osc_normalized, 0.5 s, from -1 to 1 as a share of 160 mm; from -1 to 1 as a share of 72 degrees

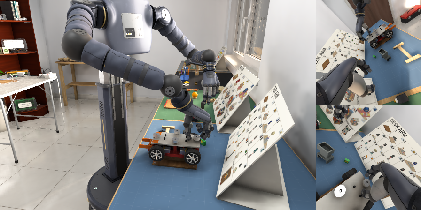R 597 -107 855, 0 -1 -100, 52 85 -1, 37, tips 15 21 124, 24 73 125, 6 73 125, -10 40 66, -22 39 59. L 449 169 895, 0 0 -100, -67 74 0, 37, tips 14 -20 125, 23 -73 125, 7 -73 125, -10 -40 66, -21 -39 59. Base. Camera 996 -686 1216, -68 66 -33, 70 72 0

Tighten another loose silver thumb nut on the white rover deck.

[0.014, -0.002, 0.003, -0.003, 0.001, 0.568, 0.23, 0.000, 0.000, 0.000, 0.000, 0.000, 0.000, 0.000, 0.000, 0.000, 0.000, 0.000, 0.000, 0.000, 0.000, 0.000, 0.000, 0.000, 0.000, 0.000, 0.000, 0.000, 0.22, 0.000, 0.000, 0.000, 0.000, 0.000, 0.000, 0.000, 0.000, 0.000, 0.000, 0.000, 0.000, 0.000, 0.000, 0.000, 0.000, 0.000, 0.000]
